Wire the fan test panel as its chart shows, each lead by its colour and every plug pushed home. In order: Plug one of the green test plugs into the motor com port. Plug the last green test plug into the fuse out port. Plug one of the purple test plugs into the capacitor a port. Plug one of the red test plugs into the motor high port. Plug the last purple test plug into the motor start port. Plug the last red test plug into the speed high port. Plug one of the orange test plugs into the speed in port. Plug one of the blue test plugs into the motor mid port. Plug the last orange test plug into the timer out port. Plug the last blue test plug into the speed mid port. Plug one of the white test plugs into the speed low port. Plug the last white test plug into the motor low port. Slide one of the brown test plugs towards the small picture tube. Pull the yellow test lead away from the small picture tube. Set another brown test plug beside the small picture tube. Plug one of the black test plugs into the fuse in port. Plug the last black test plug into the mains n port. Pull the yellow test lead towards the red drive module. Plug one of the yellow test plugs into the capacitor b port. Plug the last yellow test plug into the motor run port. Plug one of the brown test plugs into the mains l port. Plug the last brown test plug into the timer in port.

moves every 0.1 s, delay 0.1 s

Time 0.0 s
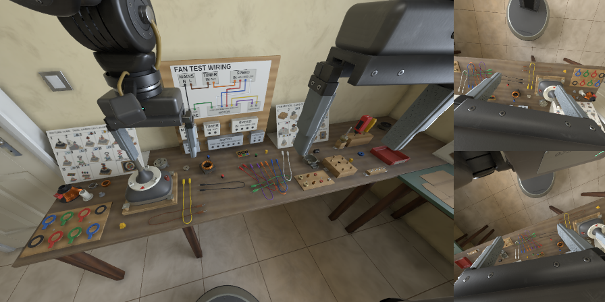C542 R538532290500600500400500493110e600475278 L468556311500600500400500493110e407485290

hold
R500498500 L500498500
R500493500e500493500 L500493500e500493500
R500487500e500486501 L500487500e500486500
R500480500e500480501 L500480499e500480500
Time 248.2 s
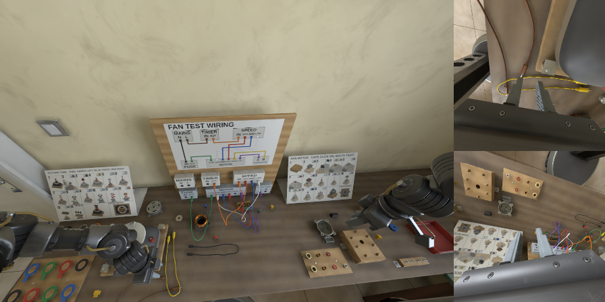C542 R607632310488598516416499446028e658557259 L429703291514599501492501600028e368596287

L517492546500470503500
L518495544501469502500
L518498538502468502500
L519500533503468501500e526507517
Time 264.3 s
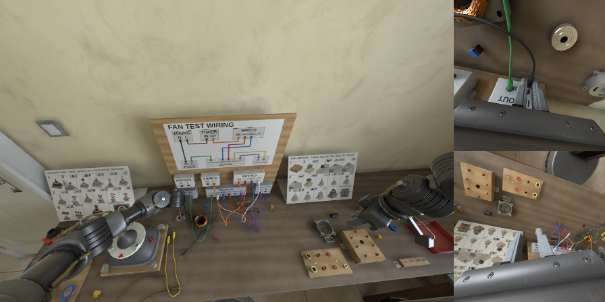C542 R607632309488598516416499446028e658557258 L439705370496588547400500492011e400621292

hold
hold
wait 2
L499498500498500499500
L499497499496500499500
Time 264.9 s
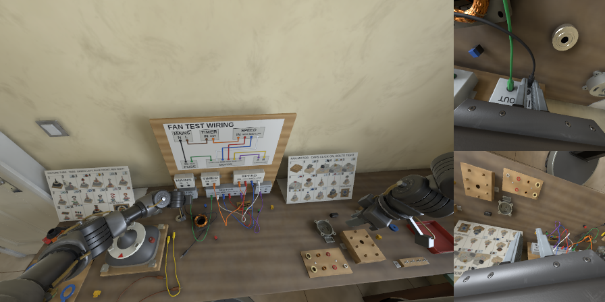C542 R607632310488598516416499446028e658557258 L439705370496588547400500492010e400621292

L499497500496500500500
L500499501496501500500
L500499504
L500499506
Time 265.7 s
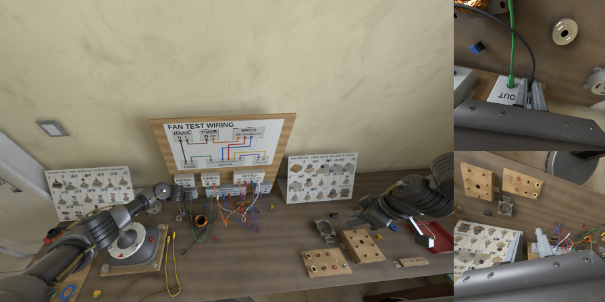C542 R607632310488598516416499446028e658557258 L439704373498592540400501493010e403619296

L499500505
hold
hold
hold
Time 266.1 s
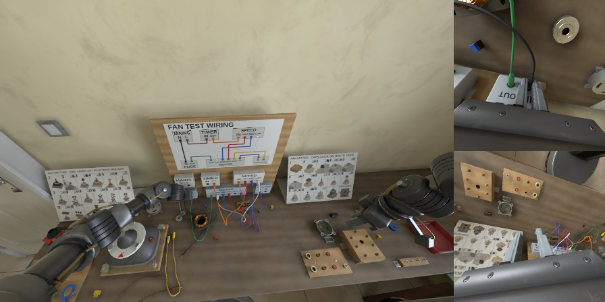C542 R607632310488598516416499446028e658557258 L439704373498592540400501493010e404619296

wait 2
L499500502
L499500501501499500510
L499500501501499500506
hold
L499500501500500500500
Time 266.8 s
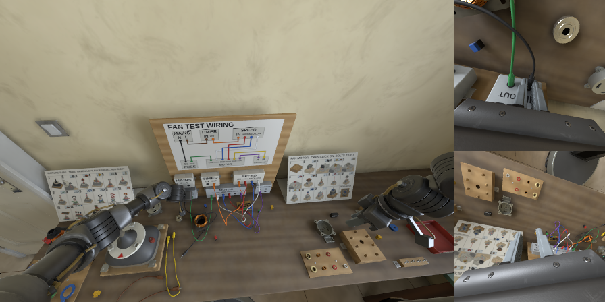C542 R607632310488598516416499446028e658557258 L439704373497591540400501492010e404619296

L500500499501500500500
L500499498505500500500
L500499496509500501500
L500499494511501501500
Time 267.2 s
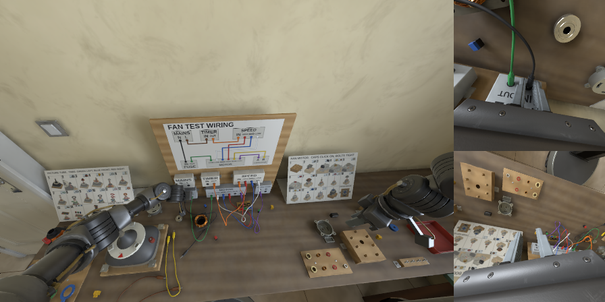C542 R607632309488598516416499446028e658557258 L439704373497590543400501492016e402619295

L501498495511501501500
L500499496
hold
hold
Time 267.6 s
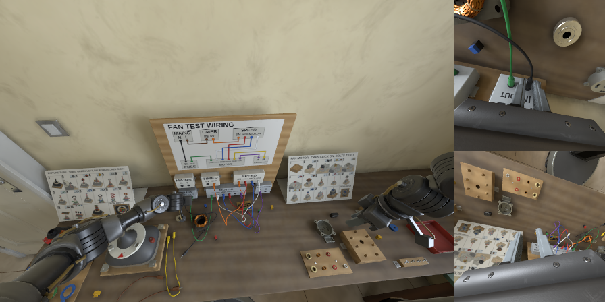C542 R607632310488598516416499446028e658557258 L439704371497584554400500493016e397622290

L501500500500500500485
L500500500
hold
hold
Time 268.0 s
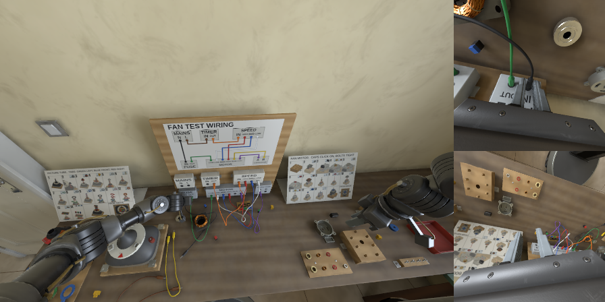C542 R607632309488598516416499446028e658557258 L439704371497584554400500493012e397622289

hold
L500500500
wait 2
L500499507499499500500e504496508
L500498514498499500500
L499498516498499500500
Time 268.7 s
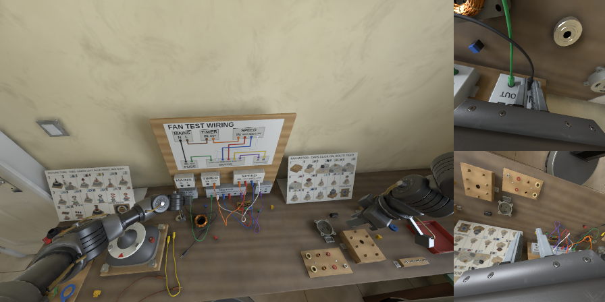C542 R607632310488598516416499446028e658557259 L439703372496585553400500493009e398621291

L499499516499499499500
L500499513
L500499512
R500501502
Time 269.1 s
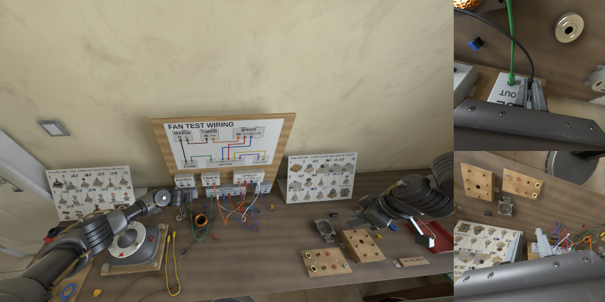C542 R606632310488598516416499446028e658557259 L439703374496586550400500492009e400620294

hold
hold
L500500507
L500500503
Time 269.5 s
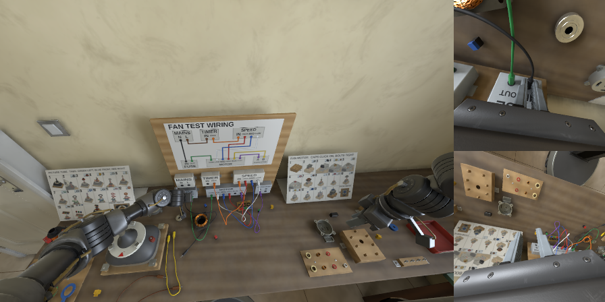C542 R607632310488598516416499446028e658557259 L439703374496586550400500492009e400620294

L500500500
R499500502 L500500498501500500519
hold
hold
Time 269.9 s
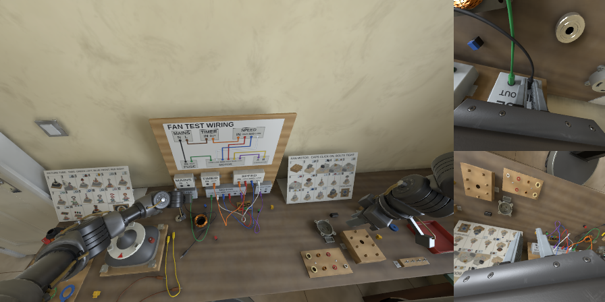C542 R607632309488598516416499446028e658557258 L439703372496586551400500492013e399620292

hold
L500500499
hold
hold
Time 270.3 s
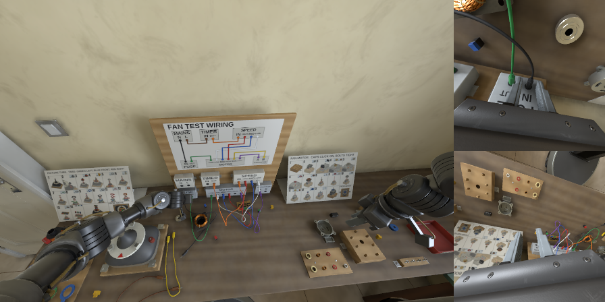C542 R607632310488598516416499446028e658557258 L439703372496586551400500492028e399621292

hold
L500494493
L501487485500501501500
L501482476498506504500
L502481471496513508500
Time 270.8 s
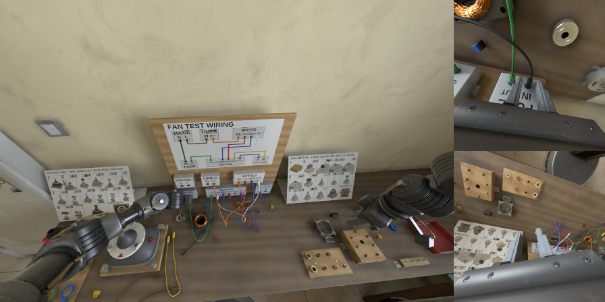C542 R606632310488598516416499446028e658557258 L439701369496586551400500492028e396621290

L501486473494521512500e487489502
L501494478492527516500e494486510
L501499484491530517500
L501502486491530517500
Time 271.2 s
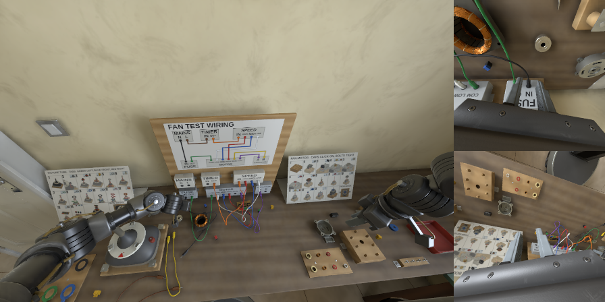C542 R607632310488598516416499446028e658557259 L440695359495588546403484519028e391617290

L501503487491530516500
L500504487490531515500
L500504488490532514500
L500505488490531513500e508487516
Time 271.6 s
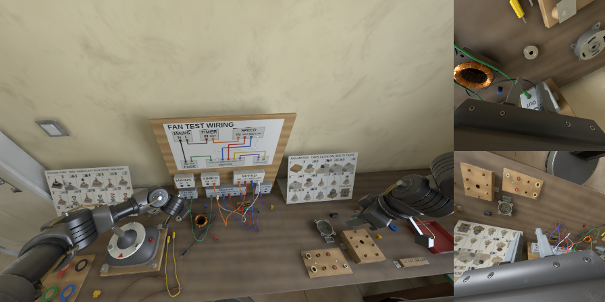C542 R607632310488598516416499446028e658557258 L440696353492592538426469560028e392613295

L501505489490531512500
L501504489490531512500
L501504488490532511500
L502504487489532510500
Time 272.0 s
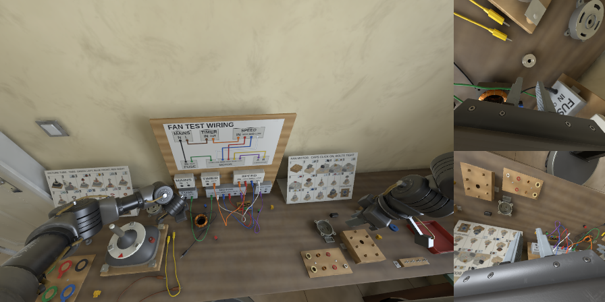C542 R607632310488598516416499446028e658557258 L440699349490595529465470589028e395608301

L502504487489532509500
L502504486489533509500
L502503486489533508500
L504503486488532507500
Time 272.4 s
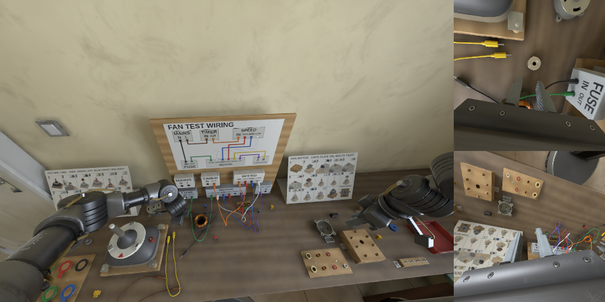C542 R607632310488598516416499446028e658557258 L441700343488597519513482598028e399605305

L503502486488532506500
L504502484488533505500
L504501484488533504500e511491510
L505501483488533503500
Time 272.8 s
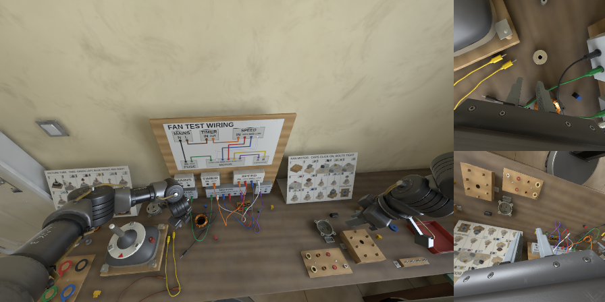C542 R606632310488598516416499446028e658557258 L442701337486599509557501582028e404603309

L505500483488533503500
L505500481487533502500
L506499482487533501500
L505499481487533500500
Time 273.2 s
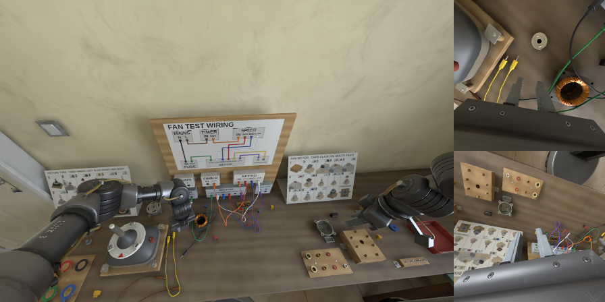C542 R607632310488598516416499446028e658557258 L445701330484599499587515546028e409600312

L507499481487533500500
L506499480487532499500
L507499481487532498500
L506499481487532497500
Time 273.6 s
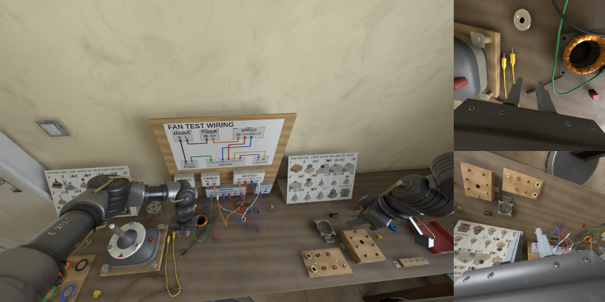C542 R607632310488598516416499446028e658557258 L447701322481598489598519498028e414599315

L507500480486532497500
L507501481486530496500
L506503483488525496500
L504504487491520497500
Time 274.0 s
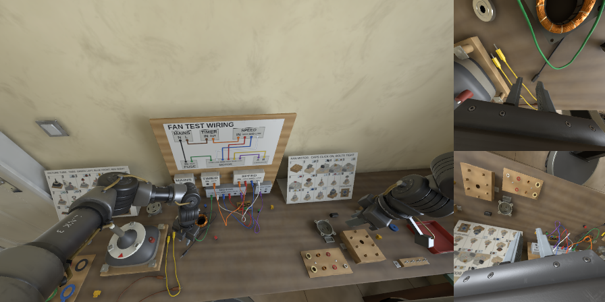C542 R607632310488598516416499446028e658557258 L450701315478595480588510453028e419598316

L503505491494514497500
L502506494496509498500
L500506497498505499500
L501504498
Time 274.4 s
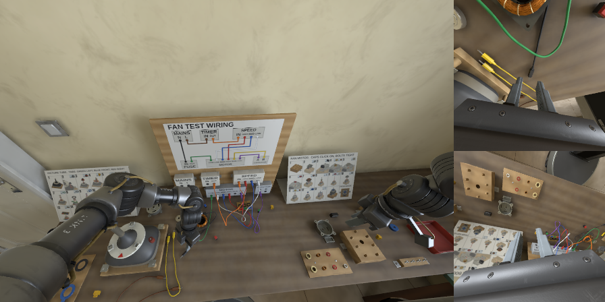C542 R606632310488598516416499446028e658557258 L451703310477594475575501434028e422599316

hold
L500500500
hold
hold
L498505498500499500500
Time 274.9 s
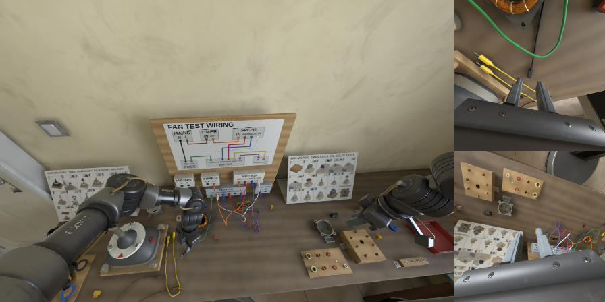C542 R606632310488598516416499446028e658557258 L451704310477594475574500433028e423600316

L496511495
L495519493499499500500
L495523492499499500500
L496522495500499500500
